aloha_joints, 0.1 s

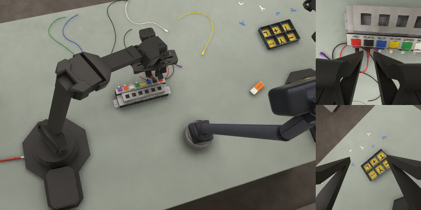R joints -2 -47 140 3 48 -150, 310 -473 999, 62 1 -78, -43 -83 -35, 66. L joints 63 16 104 2 58 65, 239 104 848, -1 -5 -100, -5 100 -5, 18. Camera -281 384 2057, 31 -21 -93, -25 -96 13
[1.101, 0.279, 1.811, 0.035, 1.015, 1.137, 0.27, -0.043, -0.812, 2.447, 0.050, 0.832, -2.618, 1.00]

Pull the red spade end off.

[1.101, 0.286, 1.809, 0.035, 1.021, 1.137, 0.27, -0.043, -0.812, 2.447, 0.050, 0.832, -2.618, 1.00]
